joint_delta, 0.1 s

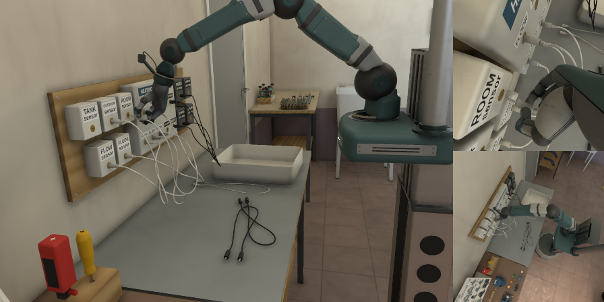R joints -12 41 75 41 123, 748 165 354, 51 62 -60, -2 -69 -73, 1, tips 18 34 106, 19 56 108, 7 44 63. Torso joints 757. Base. Camera 173 1135 566, 28 -92 -28, -96 -28 -5

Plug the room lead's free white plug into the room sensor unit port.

R502512478513493499t500506497i501493497m500500500 B500500500
